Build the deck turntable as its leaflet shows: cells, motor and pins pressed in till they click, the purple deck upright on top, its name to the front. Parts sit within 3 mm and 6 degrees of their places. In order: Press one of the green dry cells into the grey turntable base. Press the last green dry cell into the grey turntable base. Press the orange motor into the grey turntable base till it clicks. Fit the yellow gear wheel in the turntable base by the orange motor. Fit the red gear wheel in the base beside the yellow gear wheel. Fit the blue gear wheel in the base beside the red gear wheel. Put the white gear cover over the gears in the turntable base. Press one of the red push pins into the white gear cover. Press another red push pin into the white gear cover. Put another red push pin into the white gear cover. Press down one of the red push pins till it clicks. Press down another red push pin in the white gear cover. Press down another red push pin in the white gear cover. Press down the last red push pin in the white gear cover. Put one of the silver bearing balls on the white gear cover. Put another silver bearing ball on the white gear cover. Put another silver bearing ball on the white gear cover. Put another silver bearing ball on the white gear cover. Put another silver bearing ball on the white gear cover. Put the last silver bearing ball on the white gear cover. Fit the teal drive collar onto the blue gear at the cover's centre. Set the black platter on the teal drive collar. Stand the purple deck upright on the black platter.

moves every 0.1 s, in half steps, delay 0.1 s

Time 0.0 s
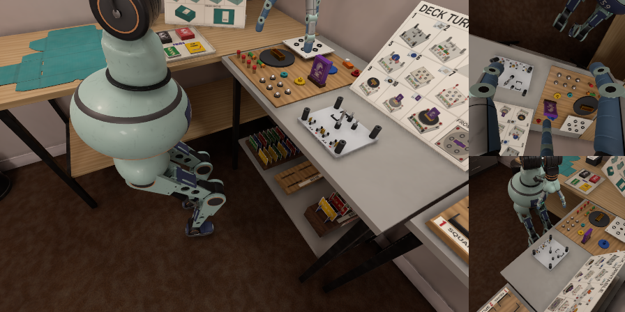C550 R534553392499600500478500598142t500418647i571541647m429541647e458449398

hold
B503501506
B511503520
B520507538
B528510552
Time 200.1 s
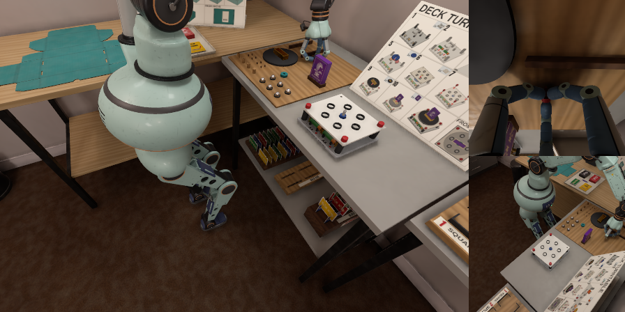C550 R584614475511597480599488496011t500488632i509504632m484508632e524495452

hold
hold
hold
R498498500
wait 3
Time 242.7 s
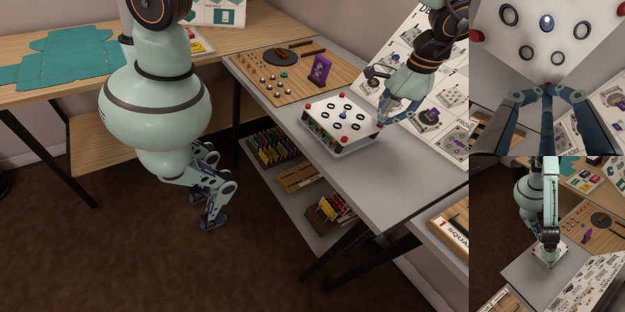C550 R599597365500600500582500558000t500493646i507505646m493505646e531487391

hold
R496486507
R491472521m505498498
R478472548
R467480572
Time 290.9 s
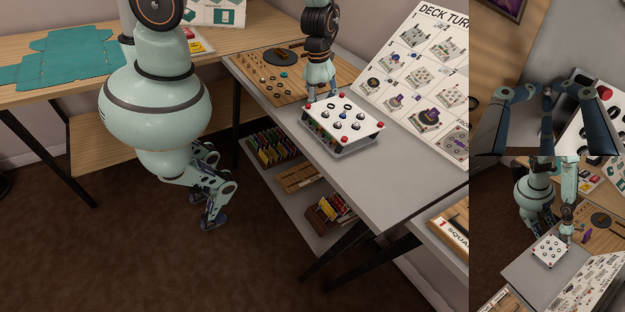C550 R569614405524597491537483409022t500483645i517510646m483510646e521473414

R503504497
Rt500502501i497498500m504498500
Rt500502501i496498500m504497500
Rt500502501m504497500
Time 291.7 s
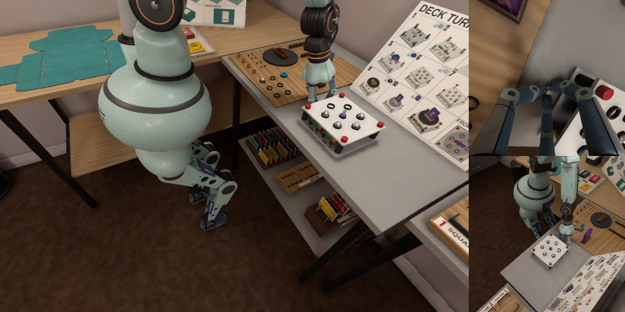C550 R569614405524597491537482409012t500489646i515508647m488507646e521473414

hold
hold
Ri491496496
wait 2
Rt500502499i495498498m504498498
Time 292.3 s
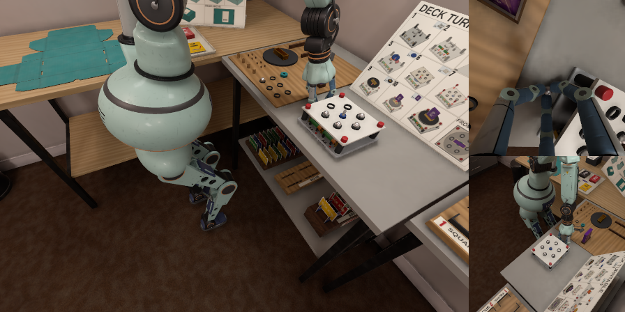C550 R569614405524597491537482409010t500489645i513507646m488506646e521473414

R500500500t500501500i499500500m501500500
R502502499t500498500i502501500m498501500
R505504497t500497500i503501500m497502500
Rt500497500
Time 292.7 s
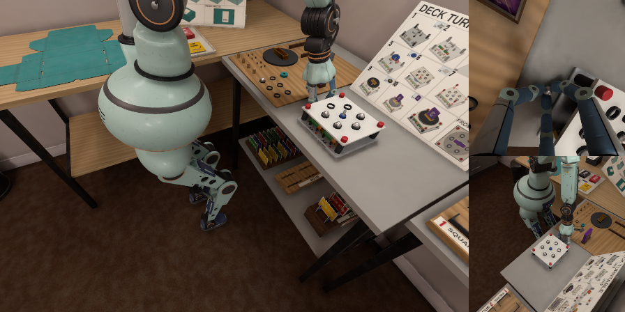C550 R570614404524597491537482409013t500488645i515507647m488506646e521473414

R504504499
Rt500497501
Ri499500499m497502501
Rt500495503i498501500m497502502
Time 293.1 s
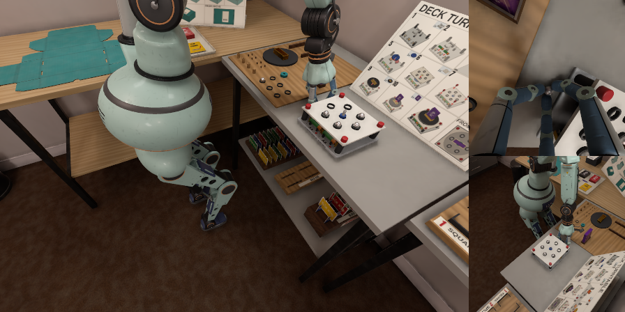C550 R570614404524597491537482409015t500487644i517508647m487507645e521473414

R504498499t500498502i494498498m502500500
R505494497t500501500i491496496m506497498
hold
Rt500504498i494497497m506497497
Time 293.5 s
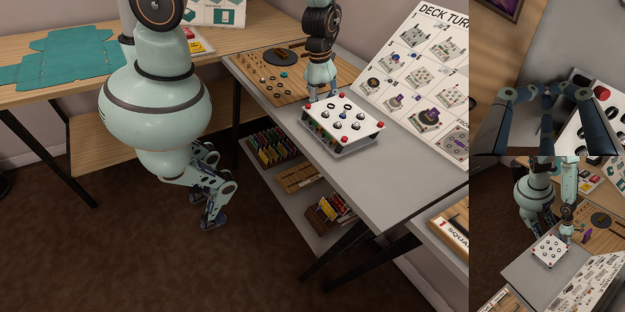C550 R570614404524597491537482409011t500487645i512506645m488506645e521473414

R500498498500500508500t500502500i498499500m502499499
R501500504503498515500
R500502510508496518500
R499504512508494518500i498498499m502498499
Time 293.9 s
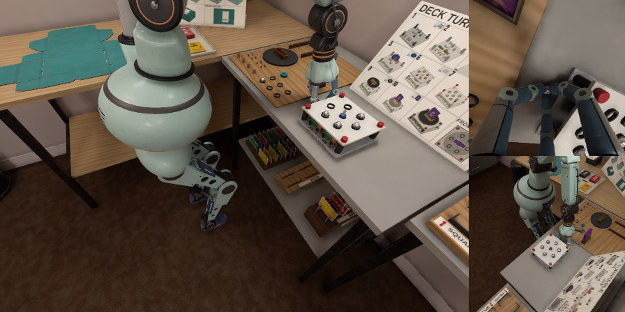C550 R570613405517598492539486409010t500488645i511507645m489506645e521473414

R499504512508494520500t500501499i496498498m504498499
R497504512508496520500i495498498
R498506508507498516500
R499506506504498511500t500496503i501502502m498503502
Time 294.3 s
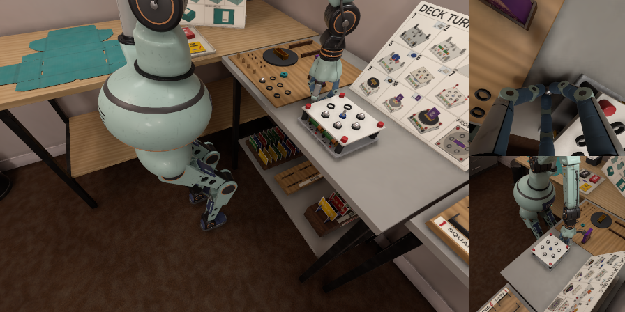C550 R570613407504600498543497410009t500489644i512505645m488505645e523475413

R499506504503498507500i501503502
Rt500497502m499503502
R498502500500500502500i499502500m500502501
Rm501501500
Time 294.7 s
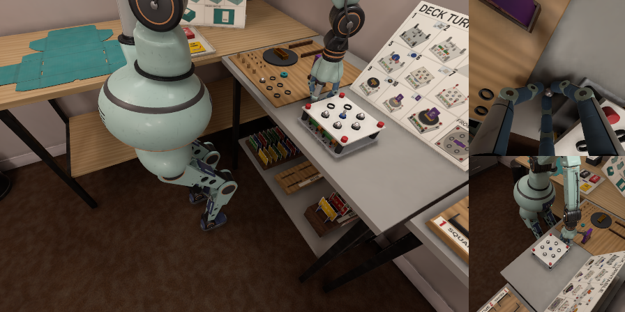C550 R569614408500600500544500410016t500485647i514508647m485508648e524477412

hold
Rm502500499
R500500498i498500499
R503502497i498499499m503499499
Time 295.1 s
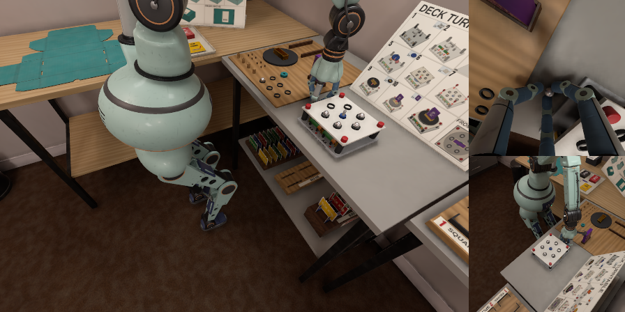C550 R569614408499600500544500410017t500485647i514509647m485509648e524477413

R503502495i497499499
Rm503499499
Ri497499499
hold
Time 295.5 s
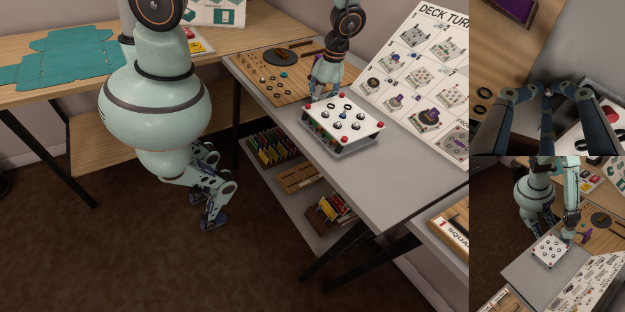C550 R570614407499600500544500410016t500485647i514508647m486508647e525477412

Ri497499499m503500499
Rt500506500i498499499
Ri499499499m502500499
Rt500506499
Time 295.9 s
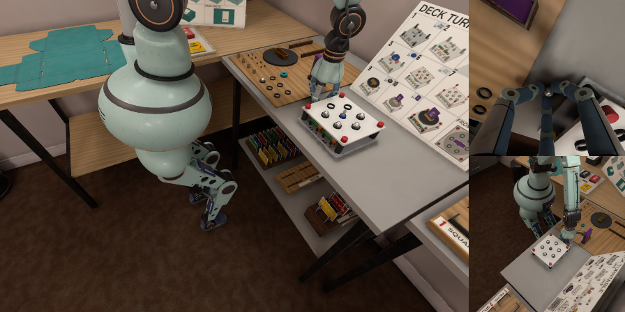C550 R570614407499600500544500410014t500488647i514508647m486508647e525477412

Rt500502499i497499499m503499499
Rt500504498i492496497m507495497
Rt500506497i489494495m510493495
Ri490495495m510494495
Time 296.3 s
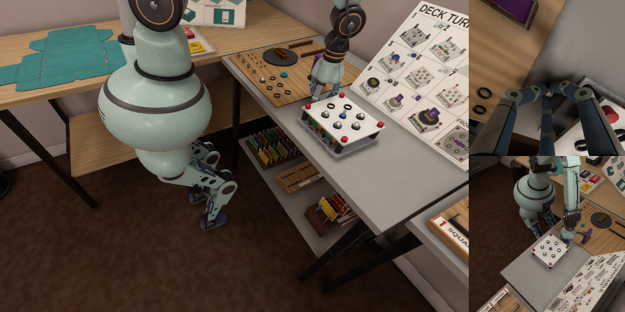C550 R570614407499600500544500410011t500490647i514507647m486507647e525477412

Rm510496495
R500500498
hold
R500500500t500506497
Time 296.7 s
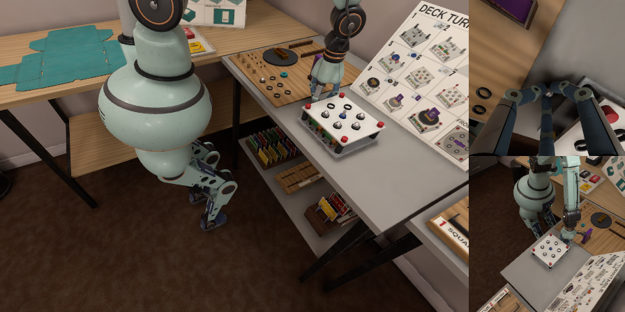C550 R570614407499600500544500410011t500490647i513507647m487507647e525477412

Rt500505498i493497497m507497497
Rt500502499i498499499m502499499
R500500498t500499500i501501500m499500500
R503500497496500499500t500497500i503501500m497501500
R503500497491500496500t500495500i504502500m496502500
R502498499
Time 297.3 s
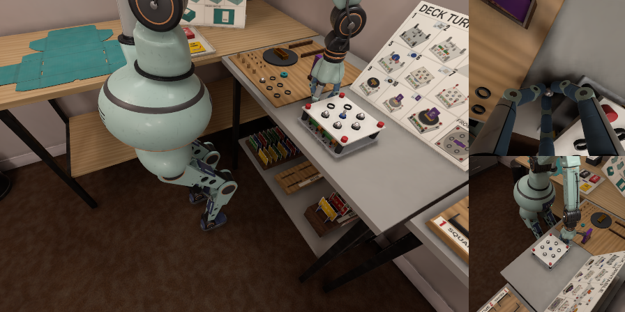C550 R570614406500600498544499410014t500489647i515508647m485508647e525477412

Rt500497500i500501500m500501500
Rt500496500i498500500
Rt500497500
hold
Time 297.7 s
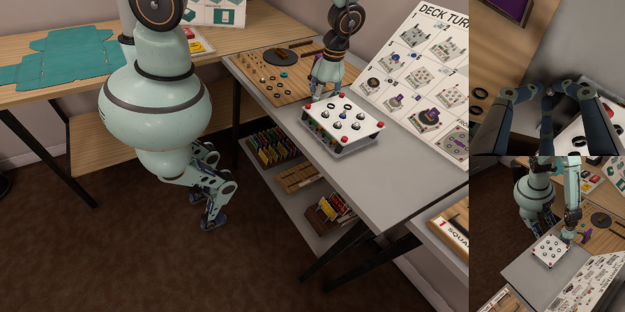C550 R570614406501600495544495410021t500484647i517509647m483509647e524477413

hold
Rm501500500
hold
hold
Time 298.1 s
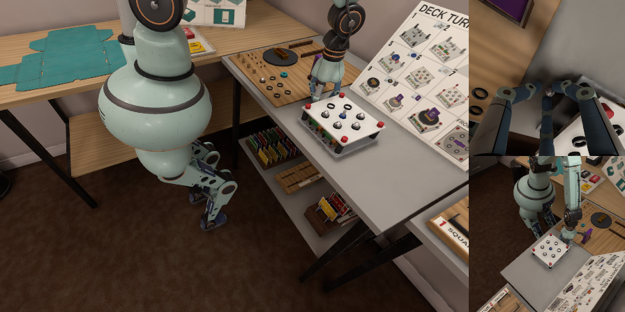C550 R570614406501600495544495410021t500482647i516509647m484509647e524477413

R500502500
R500504500
hold
hold
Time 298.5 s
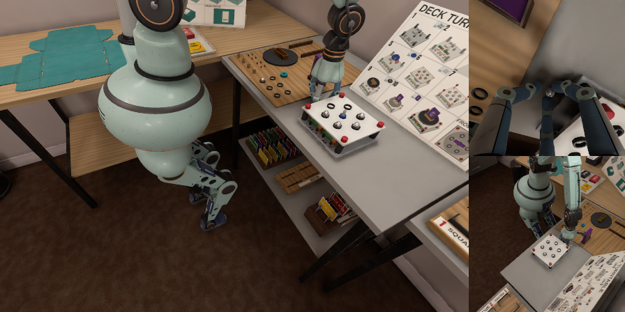C550 R570614406501600496544495410020t500482647i516509647m484509647e524477413

hold
Rt500501499i499499499m501499499
Rt500504498i494497497m506497497
Rt500507497i490495495m510494495
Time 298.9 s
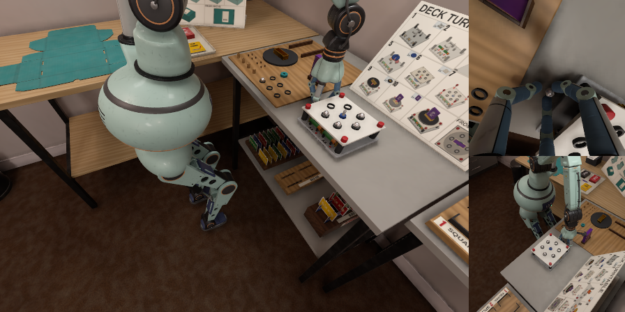C550 R570614406501600496544496410019t500483646i515509646m485509646e525477413

Rt500508497i489494495m511494495
Rt500505498
hold
hold
